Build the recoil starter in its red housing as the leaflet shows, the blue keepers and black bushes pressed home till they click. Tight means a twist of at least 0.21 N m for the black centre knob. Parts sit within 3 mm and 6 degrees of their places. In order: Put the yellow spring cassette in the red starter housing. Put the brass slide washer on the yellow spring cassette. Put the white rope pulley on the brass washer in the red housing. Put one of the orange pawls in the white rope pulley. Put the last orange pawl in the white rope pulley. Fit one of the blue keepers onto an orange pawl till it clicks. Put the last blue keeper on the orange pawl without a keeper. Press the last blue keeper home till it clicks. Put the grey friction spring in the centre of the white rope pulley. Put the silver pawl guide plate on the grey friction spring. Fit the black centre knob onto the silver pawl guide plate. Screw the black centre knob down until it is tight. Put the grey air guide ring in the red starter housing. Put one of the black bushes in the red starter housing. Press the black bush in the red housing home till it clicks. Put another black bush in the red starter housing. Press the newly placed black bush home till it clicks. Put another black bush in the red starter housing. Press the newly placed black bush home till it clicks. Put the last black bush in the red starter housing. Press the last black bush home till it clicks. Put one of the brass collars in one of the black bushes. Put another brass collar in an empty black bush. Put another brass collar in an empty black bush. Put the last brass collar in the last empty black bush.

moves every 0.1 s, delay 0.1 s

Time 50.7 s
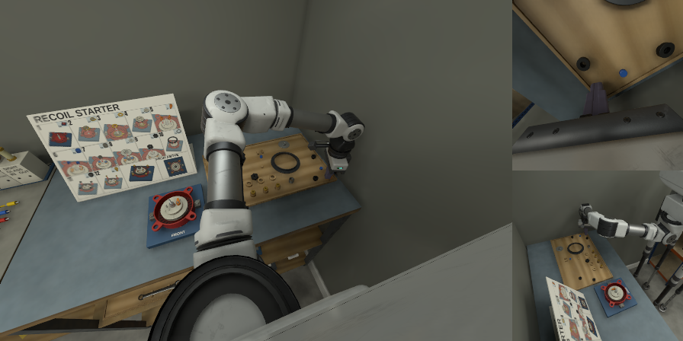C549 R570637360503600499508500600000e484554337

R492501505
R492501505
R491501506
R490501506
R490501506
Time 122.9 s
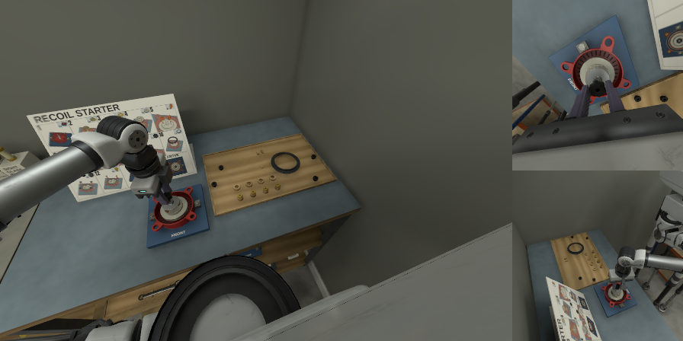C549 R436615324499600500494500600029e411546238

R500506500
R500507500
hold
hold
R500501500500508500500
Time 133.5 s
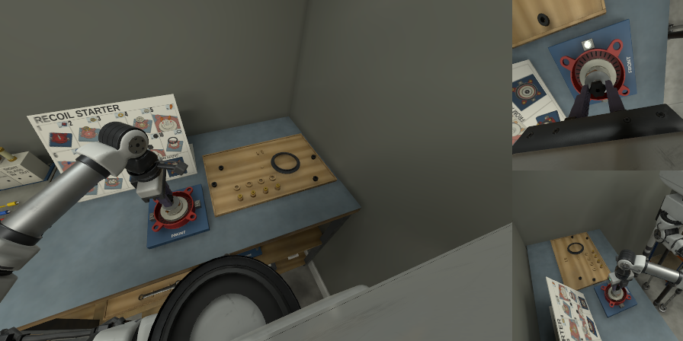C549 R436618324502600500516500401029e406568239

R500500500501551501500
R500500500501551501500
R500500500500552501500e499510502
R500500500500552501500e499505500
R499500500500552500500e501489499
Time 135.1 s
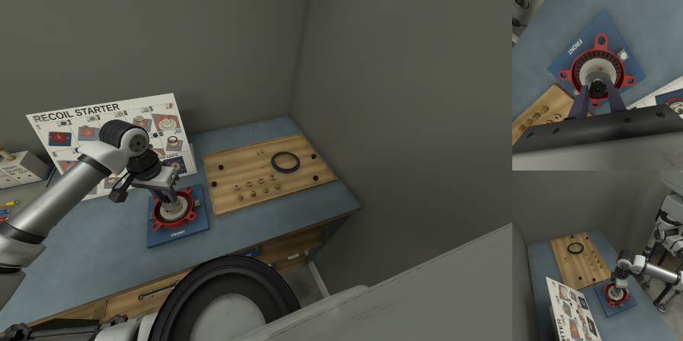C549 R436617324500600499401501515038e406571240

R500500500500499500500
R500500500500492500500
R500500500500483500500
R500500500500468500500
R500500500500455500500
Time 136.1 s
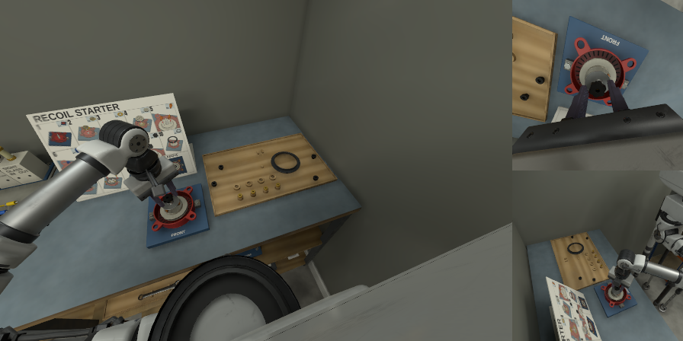C549 R436617324500600499445500416036e406566239

R500500500501448499500
R500500500500449499500
R500500500500449500500
R499500500500448500500
R500500500500448499500
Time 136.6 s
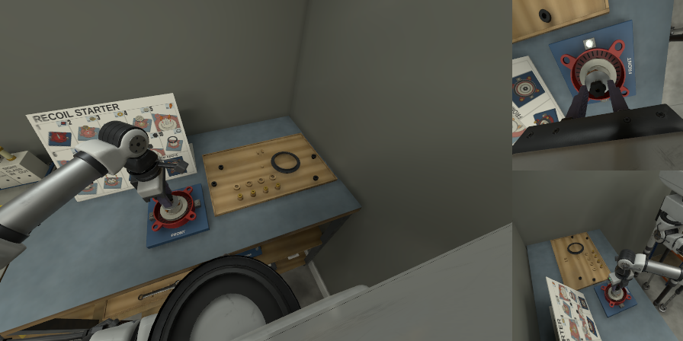C549 R436617324500600500539500408036e407560238

R500500500500448499500
R500499500500449500500e501491499
R500499500501449500500
R500500500501448500500
R500501500500448499500
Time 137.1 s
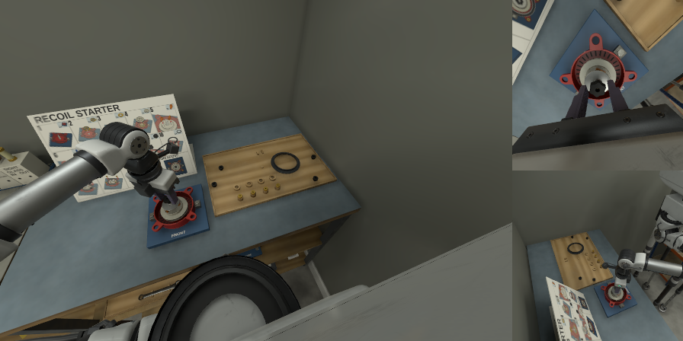C549 R436618324500600501598500481036e408555237

R500500500500449499500
R500500500500449500500
R500500500500448500500
R500500500501448500500e502495501
R500499500501448500500e499504500
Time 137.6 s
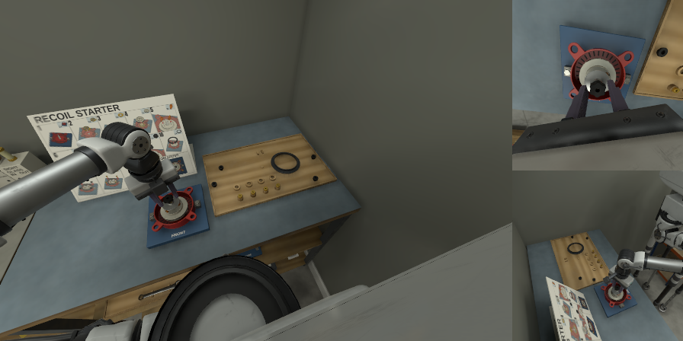C549 R435618324499600500571500571036e410546238

R500500500500449499500
R500500500500449499500e500500502
R500500500500448500500e499503502
R500500500500448500500
R500500500500449500500
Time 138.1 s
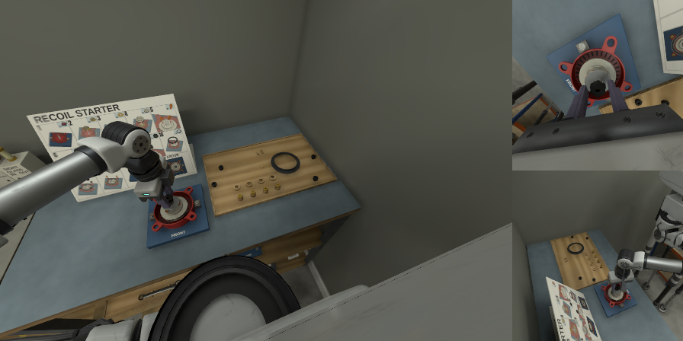C549 R436618324499600500481500598036e410547238

R500500500500451499500e504488501
R500500500501462499500
R500500500500475500500
R500500500500488500500
hold
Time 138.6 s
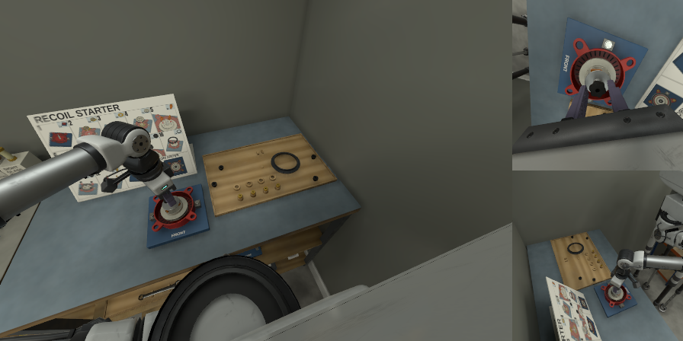C549 R436618324500600499422500563036e412541239

R500500499500500500500
R500500500500500500464
R500500500
hold
hold
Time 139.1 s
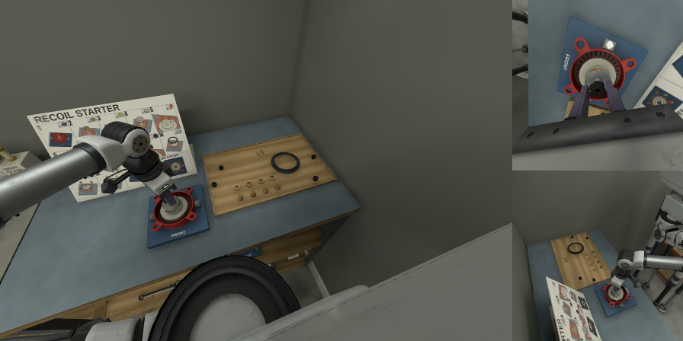C549 R436618324500600499422500562030e412541239

R500500500500502500500
R500500500500508500500
R500500500500517500500
R500500500500532501500
R500500500500545501500
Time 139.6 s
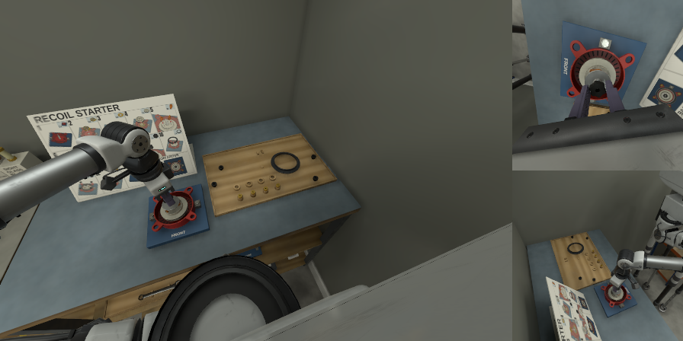C549 R436618324500600499435500576029e412542238

R500500500500551501500e494518498
R500500500500552501500
R500500500500552501500
R500500500500552501500
R500500500500552501500
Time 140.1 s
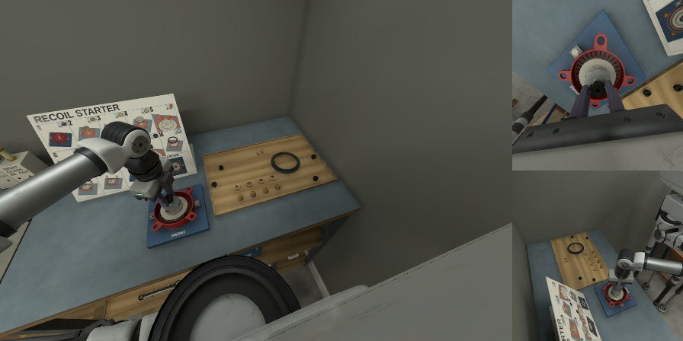C549 R436618324499600500525500597029e409550238

R500500500500551501500
R500500500500551501500
R500500500499552501500e496515499
R500500500499552501500
R500500500499552501500
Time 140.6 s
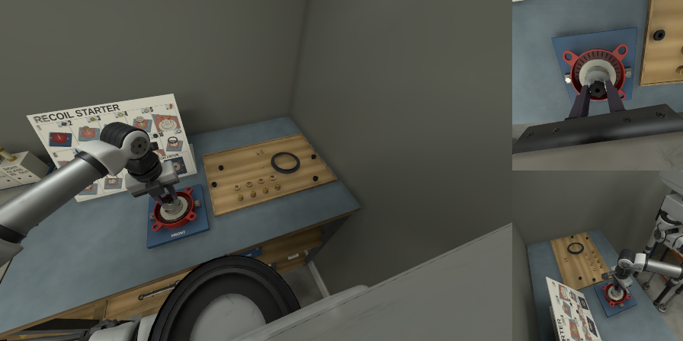C549 R436618324500600501594500533029e408558237

R500500499499552501500
R500500499500552501500
R500500499500552501500
R500500499500551501500
R500500500500551501500
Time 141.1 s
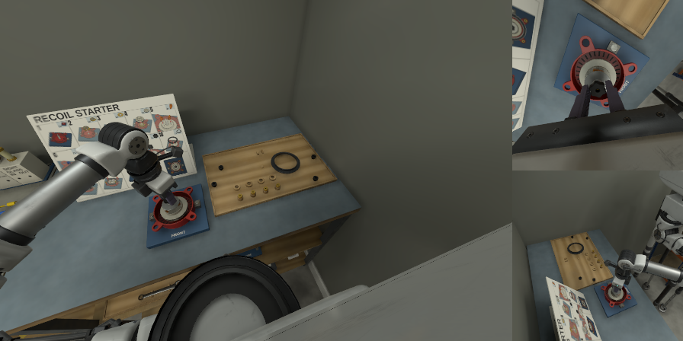C549 R436618324501600501580500440029e407564238

R500500499500552501500
R500500499500552501500
R500500499500552501500
R500500499501552501500e500511503
R500500500501552501500
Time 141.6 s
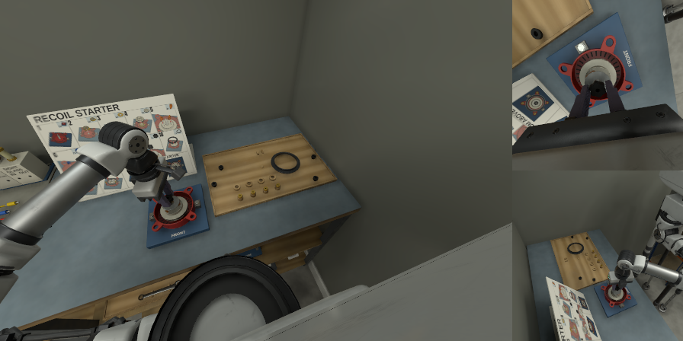C549 R436618324502600500495500400029e406568239

R500500500500552501500
R500500500500552501500
R500500500500552501500e499502499
R500500500500552501500e500489497
R500500500500551501500
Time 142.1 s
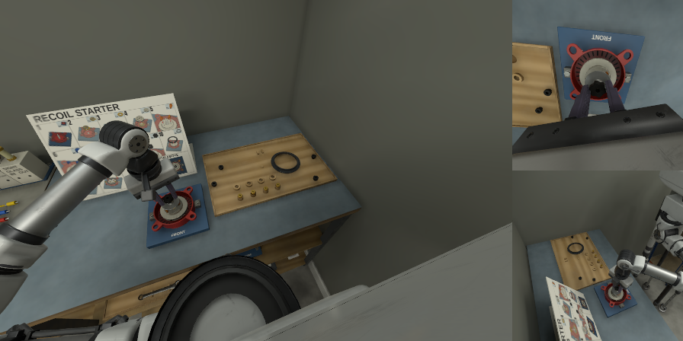C549 R436618324501600499414500448029e406572240

R500499500500549501500
R500499500500538501500
R500499500500525501500
R500499500500513501500
hold
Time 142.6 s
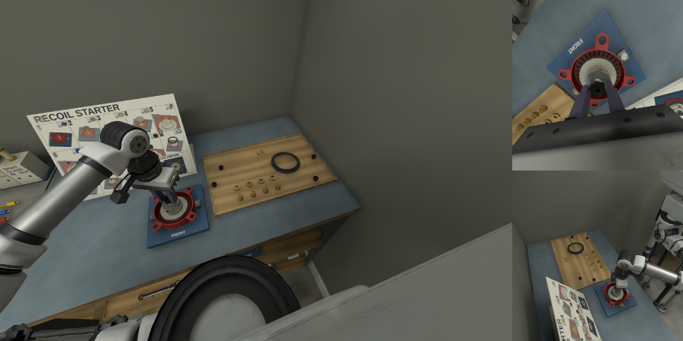C549 R436618324501600499401501515029e406571240

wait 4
R500498499
hold
hold
R500498499500500501510
R500498499500500501507
hold
hold
hold
R500500500
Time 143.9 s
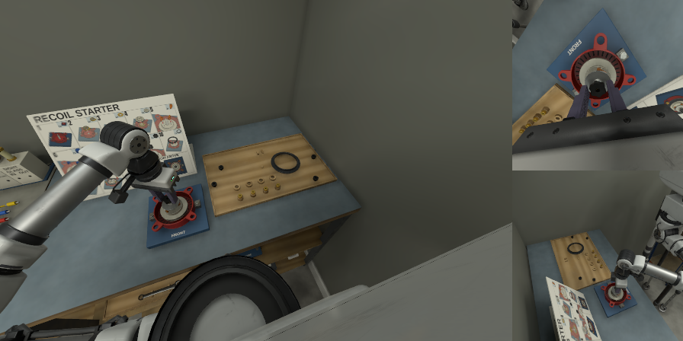C549 R436617324500600499401500516036e406571240

R500501501500495500500
R500501500500488499500
R500500500500475499500
R500500500500460500500
R500500500500452500500
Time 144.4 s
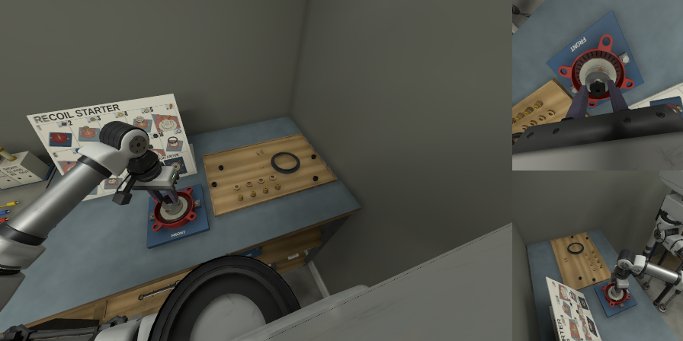C549 R436617324501600499400501496036e406571240

R500500500500449500500
R500500500500448499500
R500500500500448499500
R500500500500448500500
R500500500500448500500
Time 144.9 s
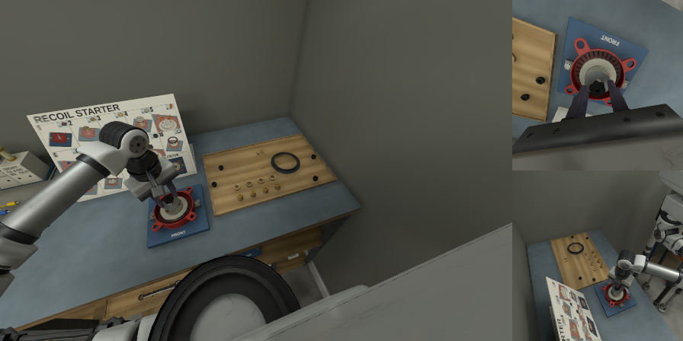C549 R436618324501600500445500416036e406566239

R500500500501448499500
R500500500501449499500
R500500500500449500500
R500500500500448500500
R500500500500448499500
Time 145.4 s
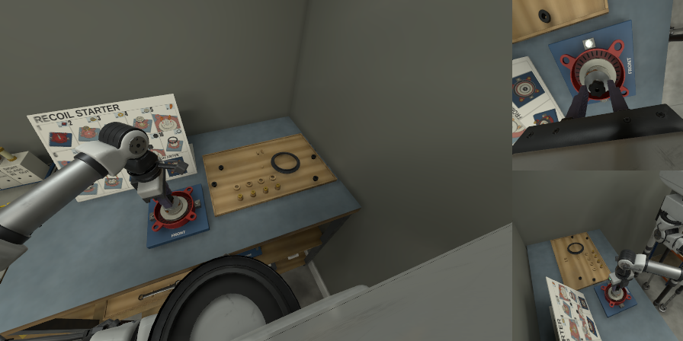C549 R436618324501600500539500408036e407560238

R500499500501448499500
R500499500501448500500
R500500500500448500500
R500500501500449499500
R500500501500449499500
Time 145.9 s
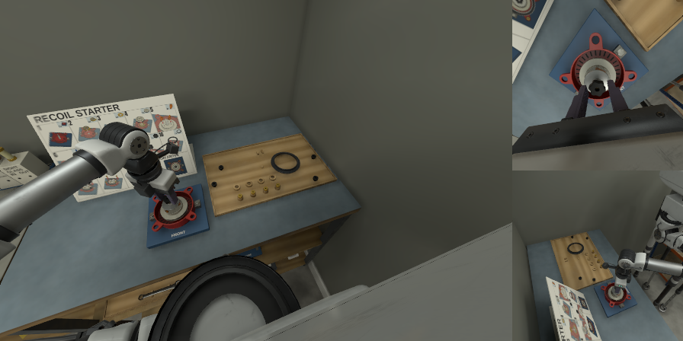C549 R436618324500600501598500481036e409553237

R500500500500448500500
R500500499500448500500
R500500500501448500500e501496500
R500500500501448500500e498507500
R500500500500449499500
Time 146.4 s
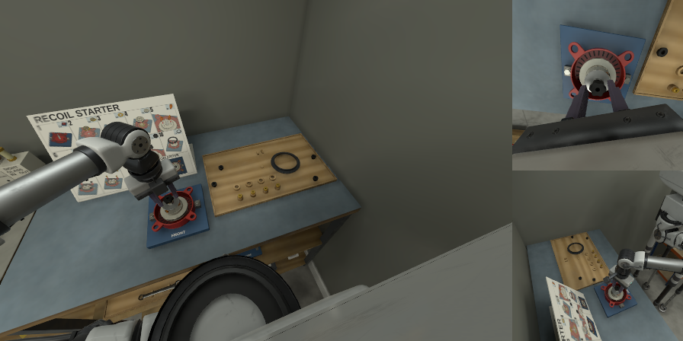C549 R435618324499600500570500571036e410546238

R500500500500449499500e501497501
R500499500500448500500e498504501
R500500500500448500500
R500500500500448500500
R500500500500448500500
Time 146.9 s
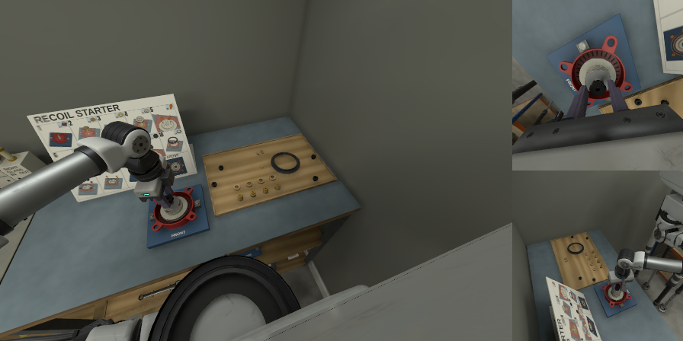C549 R436618324499600500481500598036e410547238

R500500500500456499500e504489500
R500500500500469499500
R500501500500482500500
hold
R500500500500499500500
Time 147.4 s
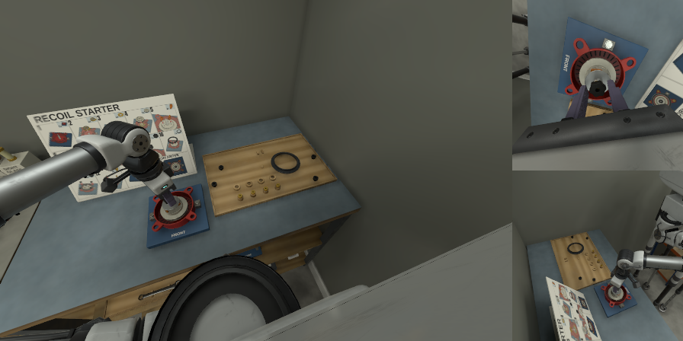C549 R436618324500600499422501563036e413541239

hold
R500500500500500500464
hold
hold
hold
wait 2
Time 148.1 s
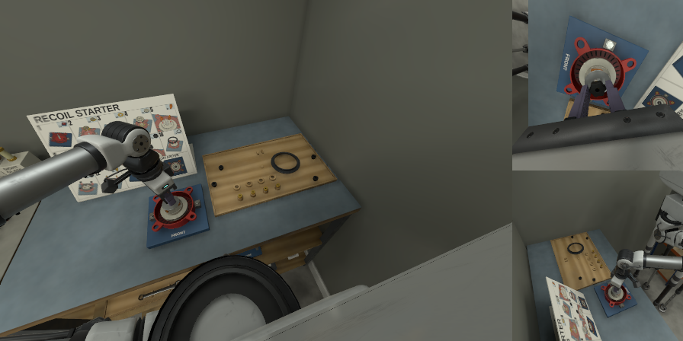C549 R436618324500600499421501562029e413540239

hold
hold
R500500499500504500500
R500500499500512500500
R500500499500525500500
R500500499500540500500
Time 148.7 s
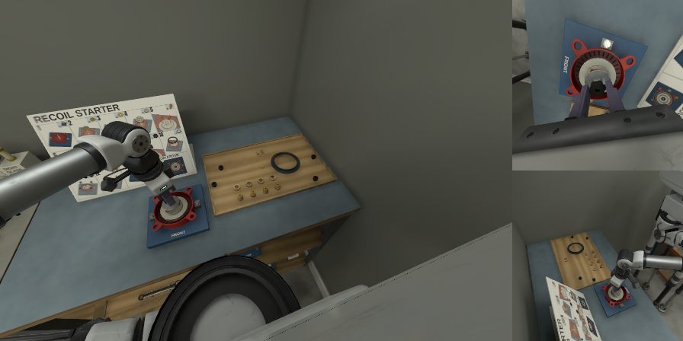C549 R436618324500600499430501572029e412541239

R500500500500549501500e494517498
R500500500500551501500
R500500500500552500500
R500500500500552500500
R500500499500552501500
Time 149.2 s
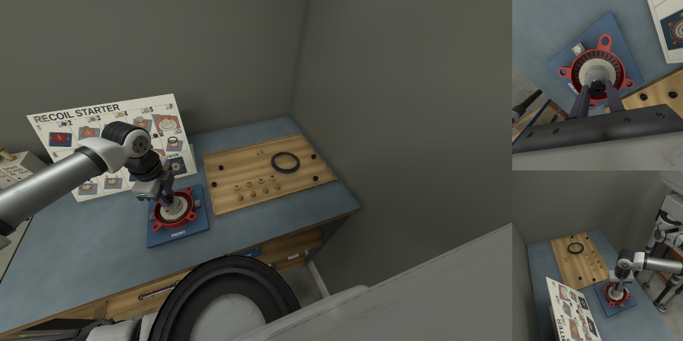C549 R436618324499600500515500599029e410549238

R500500500500552501500
R500500500500552500500
R500499500500552500500e496517499
R500499500500552501500
R500499500500552501500
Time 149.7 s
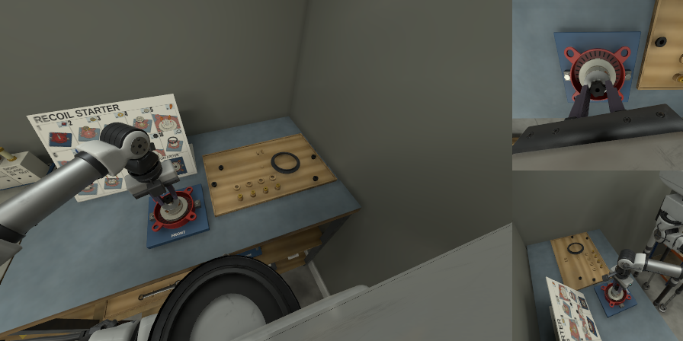C549 R436618324500600501590500543029e408557237

R500499500500551501500
R500499500500551501500
R500499500500552501500
R500499499500552501500
R500499499500552502500
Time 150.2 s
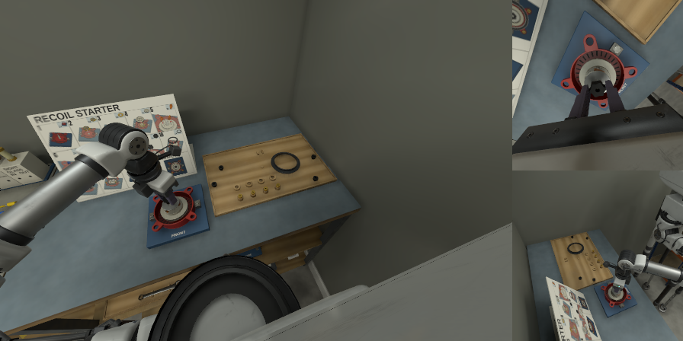C549 R436618324501600501586499449029e407563238

R500499499500552502500
R500499499500552501500e499511503
R500499499500552501500
R500499499500552501500
R500499499500552501500
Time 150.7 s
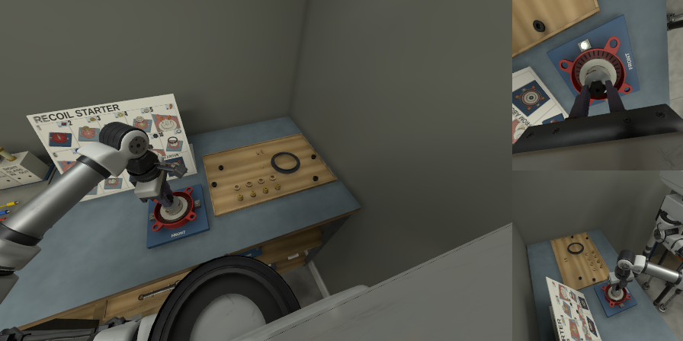C549 R436618324501600500506500400029e406568239

R500499499500552500500
R500499499500552500500
R500499499500552501500
R500499499500552501500e500500501
R500499499500552501500e501489500
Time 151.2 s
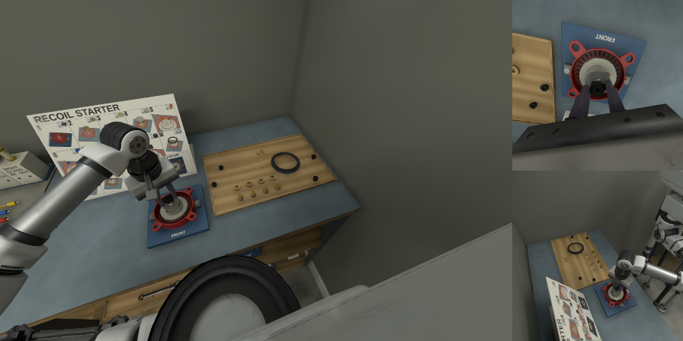C549 R436618324501600500420500440029e406572240

R500499499500552501500
R500499499500544501500
R500499499499531501500
R500499499499518501500
hold
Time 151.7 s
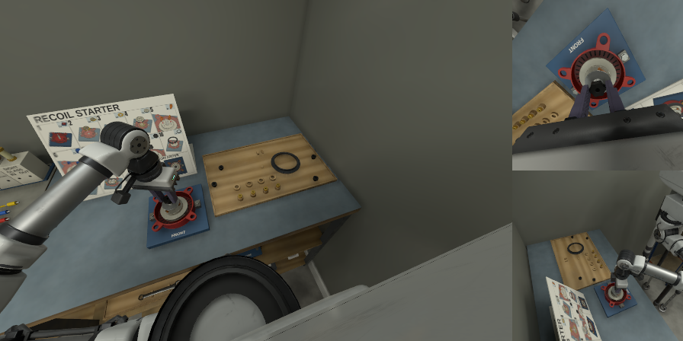C549 R436618324501600499401501513029e406571240

R500499499500502501500
hold
hold
R500499499500499500510
R500499499500499500507
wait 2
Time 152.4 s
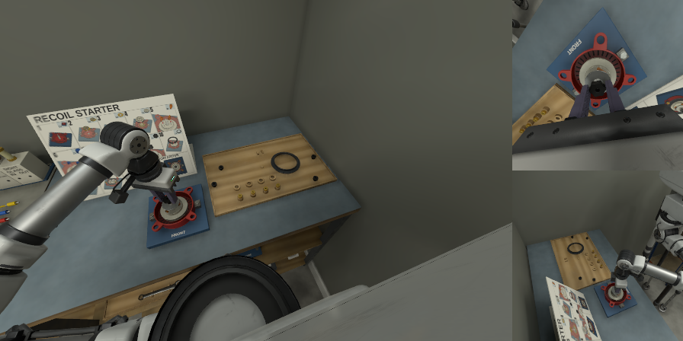C549 R436618324501600499401501517029e406572240

hold
hold
R500500500500495500500
R500500500500488500500
R500501500500476500500
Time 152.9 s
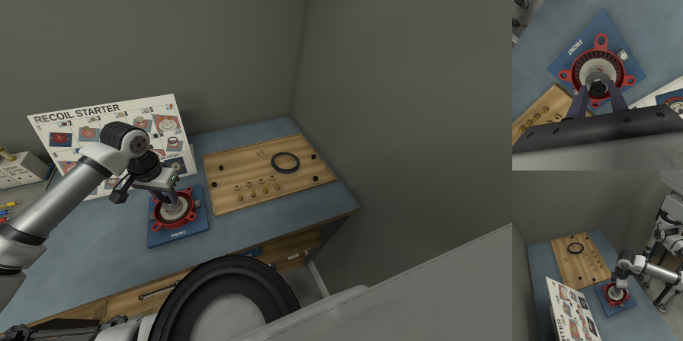C549 R436618324500600499401501513036e406571240

R500501500500461500500
R500500500500451500500
R500499500500448500500
R500500500500448499500
R500500500500448499500
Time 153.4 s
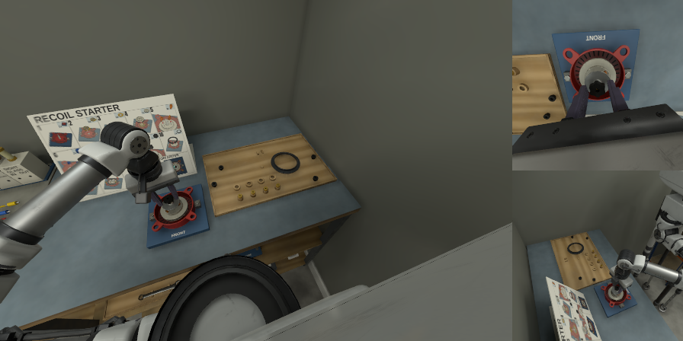C549 R436618324500600499417500444036e406567239

R500500500500448500500
R500500500501448500500
R500500500501448499500
R500500500500449499500
R500500501500449499500
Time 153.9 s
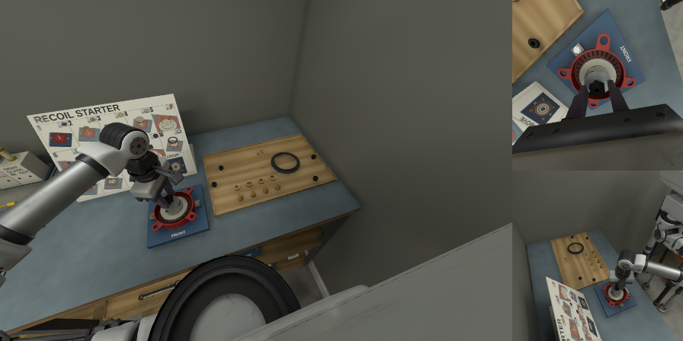C549 R436618324501600500501500400036e407562238

R500500501500448500500
R500500500500448500500
R500499500501448500500
R500499500501448500500
R500500500500448499500
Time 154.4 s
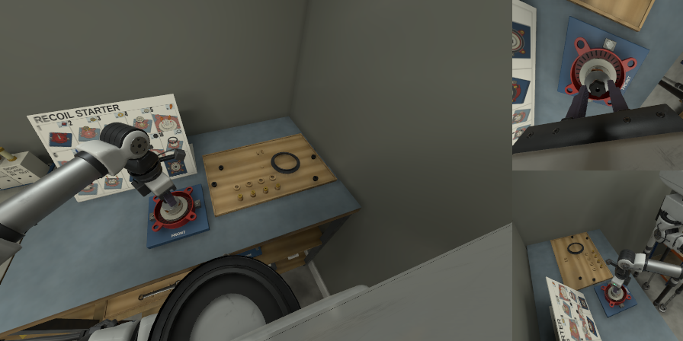C549 R436618324500600501584500445036e408556237

R500501500500449499500
R500500500500449500500
R500500500501448500500
R500500500501448500500
R500499500500448499500e501496500
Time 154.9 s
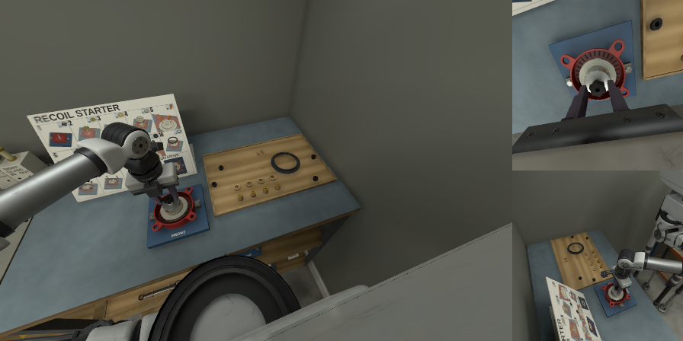C549 R436618324499600501592500539036e410548238

R500499500500448499500e498507501
R500500500500448500500
R500500500500449500500e502492501
R500500500500449500500e498504500
R500500500500448500500
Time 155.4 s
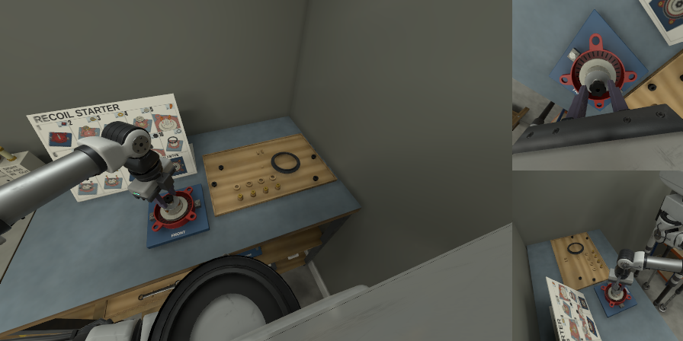C549 R436618324499600500519500598036e411545238

R500501500500448499500e502493500
R500500500501448500500
R500500500500455500500
R500500499500469500500
R500500500500482500500
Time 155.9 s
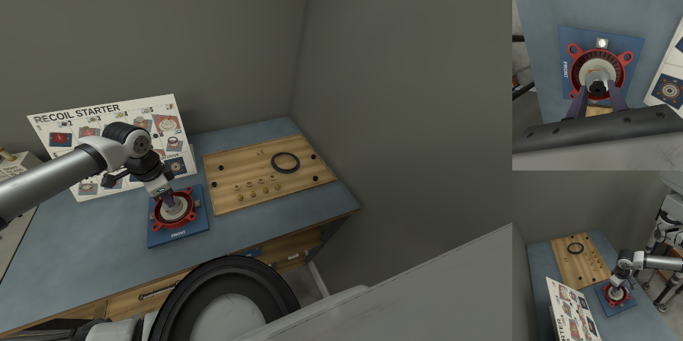C549 R435618324499600499432500573036e412542239

hold
hold
hold
R500500500500500500464
hold
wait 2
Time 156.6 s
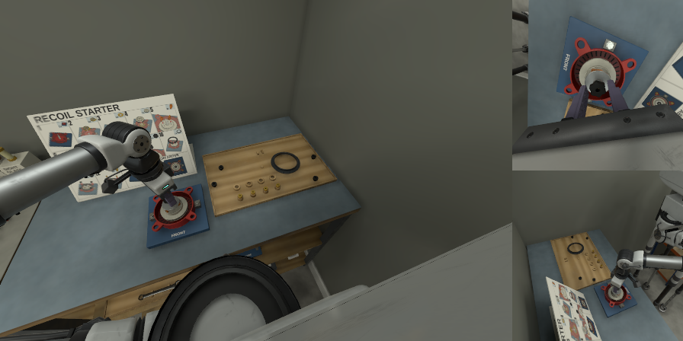C549 R436618324499600499421500561036e413540239

hold
hold
R500500500500505500500
R500500500500512500500
R500500500500524500500e496511499
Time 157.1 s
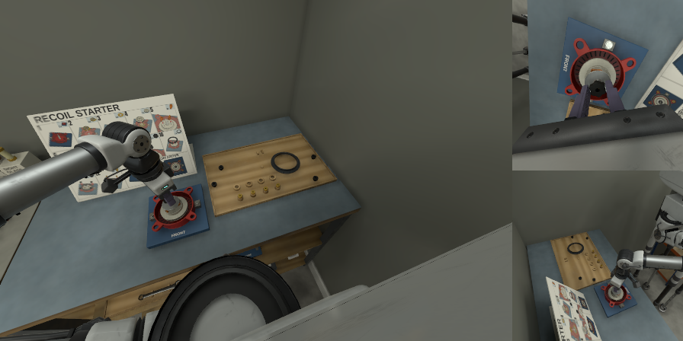C549 R436618324499600499425500566029e413540239

R500500500500539500500
R500500500500548500500
R500500500500551500500
R500500500500551500500
R500500500500551501500
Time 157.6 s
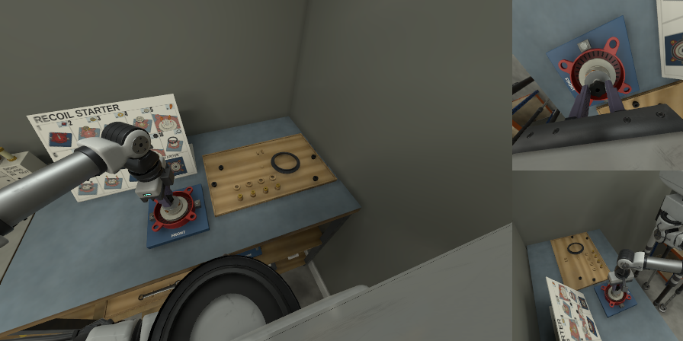C549 R435618324499600500494500600029e410547238

R500500500500552501500e496515499
R500500499500552501500
R500500499499551501500
R500500499499551501500
R500500499499552500500
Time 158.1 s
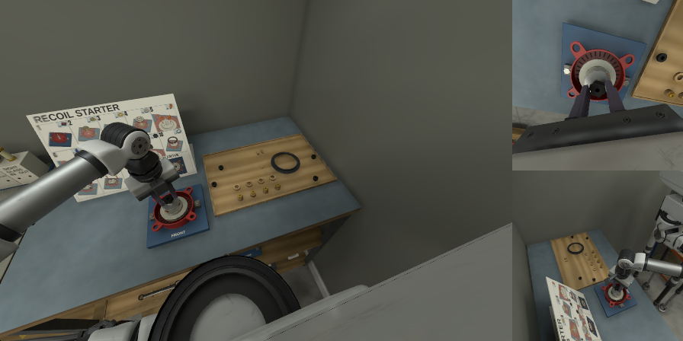C549 R436618324499600501579500562029e408555237

R500500499499552501500
R500500499499552501500e497514501
R500500499499552501500
R500500499500551501500
R500500499500551501500
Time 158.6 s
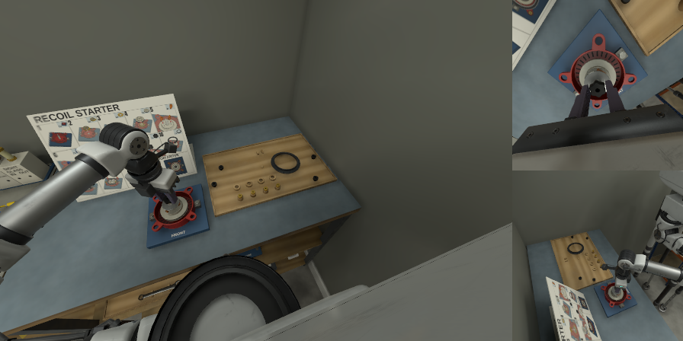C549 R436618324501600501595500470029e407562238

R500500499500552501500
R500500499500552501500
R500500499500552501500
R500500499500552501500
R500500499500552501500
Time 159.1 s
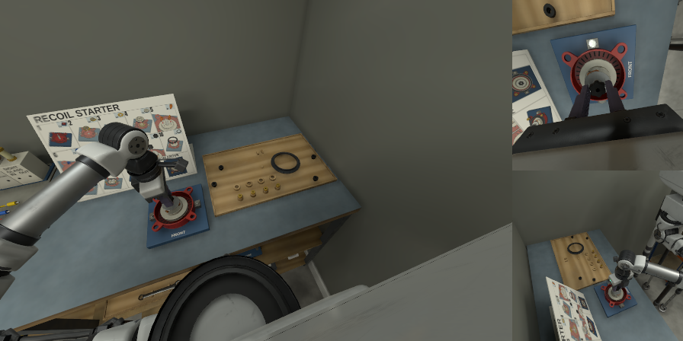C549 R436618324502600500529500404029e406567238

R500500499500552501500
R500500499500548501500
R500500499500540501500
R500500499500535501500
R500500499500534500500e500507502
